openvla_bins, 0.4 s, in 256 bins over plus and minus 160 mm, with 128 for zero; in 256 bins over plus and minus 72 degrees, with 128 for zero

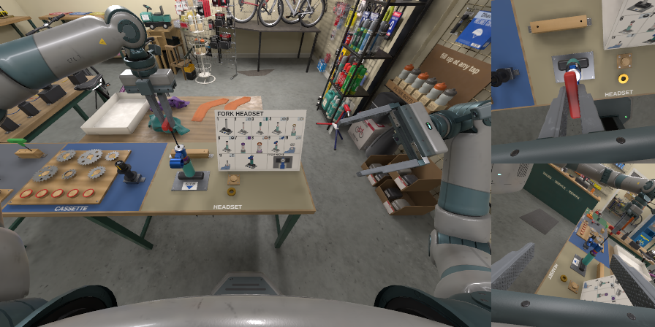R 273 -43 415, -96 24 15, -19 -94 27, 128. L -270 -141 569, 0 64 77, 100 -3 2, 17. Base. Head 0 50. Camera 681, 0 -64 -77

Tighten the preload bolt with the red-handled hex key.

128 128 128 128 128 128 255 129 132 133 128 128 128 0 128 128 128 128 128
